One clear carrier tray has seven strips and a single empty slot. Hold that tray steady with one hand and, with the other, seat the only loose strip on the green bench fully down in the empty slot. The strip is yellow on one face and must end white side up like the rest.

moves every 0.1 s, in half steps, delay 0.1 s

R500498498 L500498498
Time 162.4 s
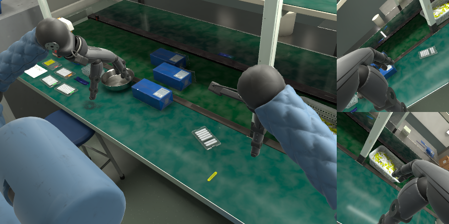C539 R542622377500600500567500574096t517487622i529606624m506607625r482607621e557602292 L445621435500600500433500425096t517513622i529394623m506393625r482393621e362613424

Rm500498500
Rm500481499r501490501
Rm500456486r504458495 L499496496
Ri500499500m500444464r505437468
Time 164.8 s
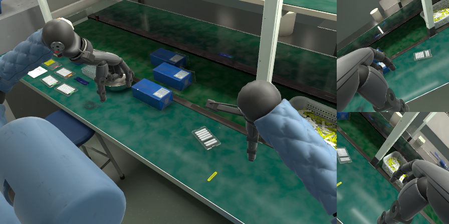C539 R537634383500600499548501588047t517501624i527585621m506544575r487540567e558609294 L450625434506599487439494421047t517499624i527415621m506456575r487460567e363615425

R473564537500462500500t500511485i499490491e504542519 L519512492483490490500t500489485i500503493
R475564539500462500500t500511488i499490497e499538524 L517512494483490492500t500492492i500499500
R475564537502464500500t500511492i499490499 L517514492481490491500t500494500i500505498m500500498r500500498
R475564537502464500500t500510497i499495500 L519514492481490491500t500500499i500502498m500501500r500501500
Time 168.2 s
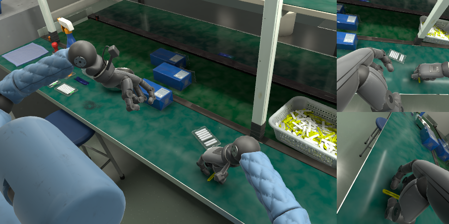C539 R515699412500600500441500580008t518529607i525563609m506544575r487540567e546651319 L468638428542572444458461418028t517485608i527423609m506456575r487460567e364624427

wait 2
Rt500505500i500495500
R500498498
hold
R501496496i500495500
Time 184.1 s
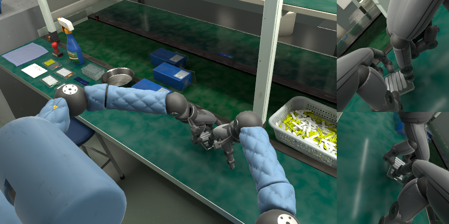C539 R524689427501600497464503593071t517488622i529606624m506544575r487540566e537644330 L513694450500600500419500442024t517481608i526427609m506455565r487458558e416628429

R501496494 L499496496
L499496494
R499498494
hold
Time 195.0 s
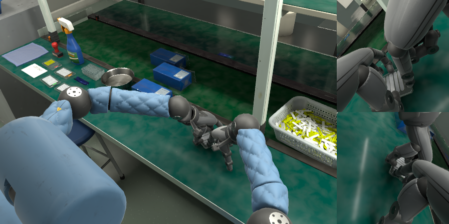C539 R523694430501600497464503593071t517488622i529606624m506544575r487540566e533645332 L514697453499600503420501440024t518481608i526427609m506455565r487458558e419630428

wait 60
Lt500497499
hold
hold
hold
hold
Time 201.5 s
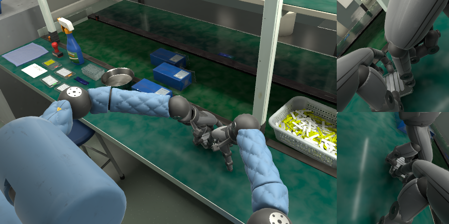C539 R523694429501600497464503593070t517488622i529605624m506544575r487540566e533645332 L514697453499600503420501440024t517481608i526427609m506455565r487458558e419630428

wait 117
R498494500
R496490501
R491490505e484486514
R491496507e479484517
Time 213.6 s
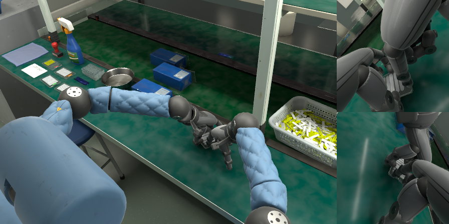C539 R523693430501600497464503593070t517488622i529605624m506544575r487540566e533645333 L514697453499600503420501440024t517481608i526427609m506455565r487458558e419630428

R493500505e482492514
R496502499e489498509
R501502496
R501500494
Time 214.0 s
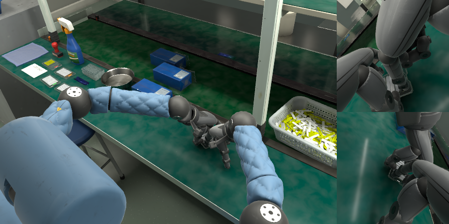C539 R522693432501600497464503593070t517488622i529605624m506544575r487540566e531642335 L514697453499600503420501440024t517481608i526427609m506455565r487458558e419630428

hold
R499500496
hold
hold
hold
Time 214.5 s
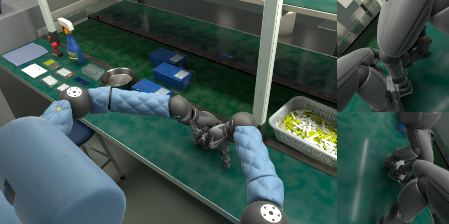C539 R522694432501600497464503593071t517488622i529606623m506544575r487540566e531643335 L514697453499600503420501440024t517481608i526427609m506455565r487458558e419630428

hold
Ri500499500
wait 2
Ri500498500
Ri500497501
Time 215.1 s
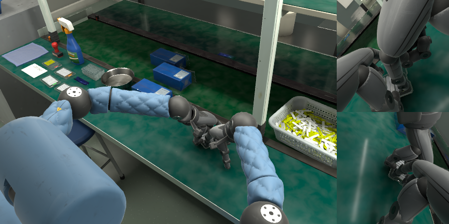C539 R522694432501600497464503593071t517488622i529606623m506544575r487540566e531643335 L514697453499600503420501440024t517481608i526427609m506455565r487458558e419630428

Ri500495501
Ri499493502
Ri499492502
Ri499491503
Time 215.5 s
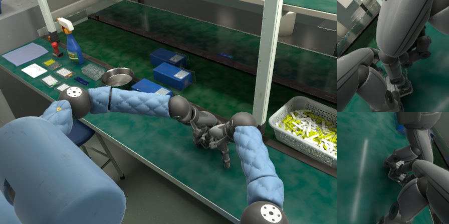C539 R521694432501600498464502593069t517488622i529603624m506544575r487540566e531643335 L514697453499600503420501440024t517481608i526427609m506455565r487458558e419630428

Ri499491502
Ri499490502 Lt501497500
Ri499490502 Lt501499500i500502500
Lt500501500i500499500
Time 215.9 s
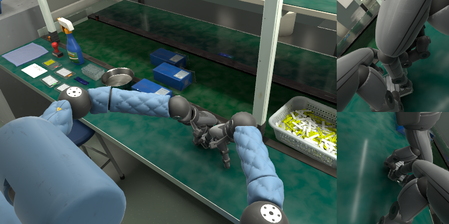C539 R521693432500600498464502593067t517488622i528598625m506544575r487540566e531643335 L514697453499600503420501440024t517481608i526427609m506455565r487458558e419630428

Ri499492502
Lt499502500i500497500
Lt500503500
Lt500503500i500496500
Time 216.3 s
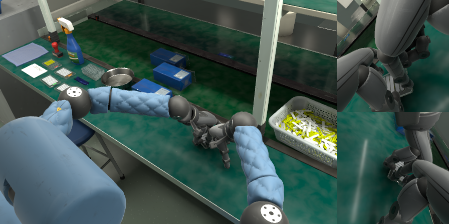C539 R521693432500600498464502593066t517487622i528596626m506544575r487540566e531643335 L514697453499600503420501440026t517483608i527425609m506455565r487458558e419630428

Ri500495501 Lt500503500
Lt500501500
Ri500496500 L498496500500502500500i500498500
Ri500497500 L498492502i500500501
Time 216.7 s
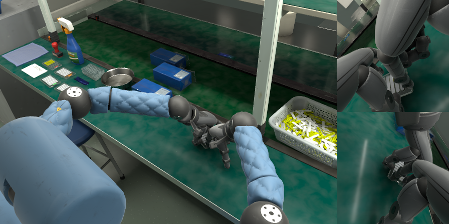C539 R521693432500600498464502593066t517487622i528596626m506544575r487540566e531643335 L514697453499600503420501440030t517485608i527422609m506455565r487458558e419630428

L495492505500502500500m500500502r500500501
L495494507498504500500i500501500m500501505r500501505
Lm500500506
L498496500500502498500m500500506r500501506
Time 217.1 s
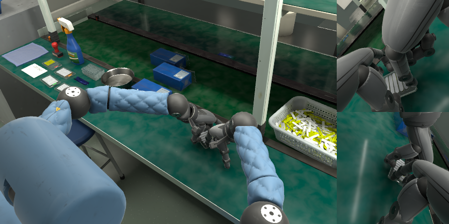C539 R521693432500600498464502593066t517487622i528596626m506544575r487540566e531643335 L513696454499600502418500442029t517485608i527423609m506456568r487459560e418630429

Lm500500505r500501505
Lt500498500i500502500m500501504
Lt500495500i499505500
Ri500496501 Lm500500501r500500501
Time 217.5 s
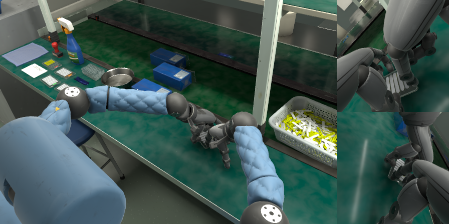C539 R521693432500600498464502593066t517487622i528596626m506544575r487540566e531643335 L513696454499600502418501443028t517484608i527424609m506456574r487460566e417630429

Ri500495501 Lt500496500i499505500
Lt500497500i499505500
hold
Lt500498500i500503500
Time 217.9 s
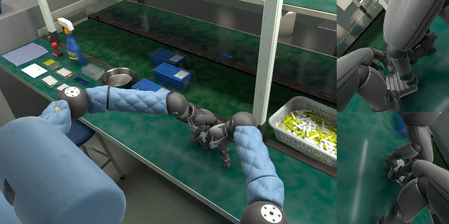C539 R521693432500600498464502593066t517487622i528596626m506544575r487540566e531643335 L513696454499600502418501443019t517479608i526430609m506456575r487460567e417630429

Lt500497500
hold
Lt500500499i500502500
Lt500501500i500501500
Lt500500499
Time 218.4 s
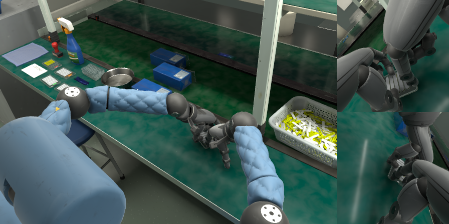C539 R521693432500600498464502593066t517487622i528596626m506544575r487540566e531643335 L513696454499600502418501443015t517476607i526433609m506456575r487460567e417630429

Lt500498500i500499500
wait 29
L500502498
L500504498
L499504496
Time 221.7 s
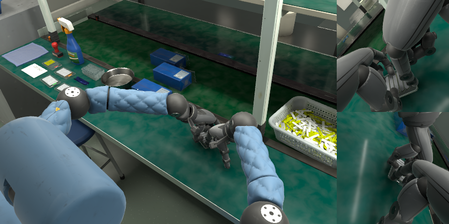C539 R521693432500600498464502593066t517487622i528596626m506544575r487540566e531643335 L513697454499600502418501443014t517475607i526432609m506456575r487460567e417630429

L499504496
L496504497
L495502495500500502500
L495502495t500501501
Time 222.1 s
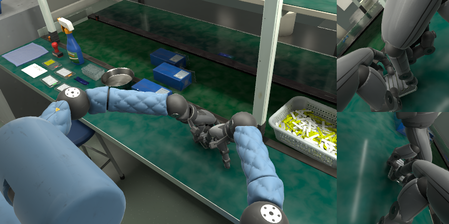C539 R521693432500600498464502593066t517487622i528596626m506544575r487540566e531643335 L513697454500600502418501443013t517474607i526433608m506456575r487460567e417631429

L495502495
Li500499501
hold
hold
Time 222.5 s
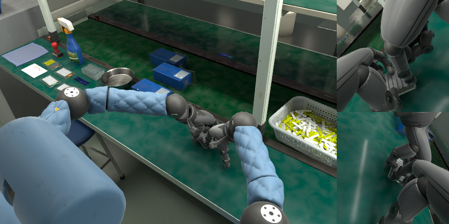C539 R521693432500600498464502593066t517487622i528596626m506544575r487540566e531643335 L513697454499600502418501443013t517474607i526433609m506456575r487460567e417631429

Li500499501
hold
Lt500502501
L496498497i500499502
L496490499
R501498494 L494478499t500501501
R501490492 L488462498t500499500i500499500
R504476486 L482454500t500505500i501495499e486476502
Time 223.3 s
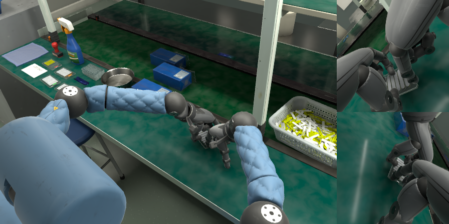C539 R522693432500600498464502593065t517487622i528595626m506544575r487540566e531642335 L512694454499600502418500443016t517476608i526432610m506456575r487460567e416630429

R505460480i501504499 L476456501t500511502i501489500
R513450465i501511498 L472462500t500513505i501487505
R521446448i501512497 L470466500t500510505
R527444437i501508498 L467466502
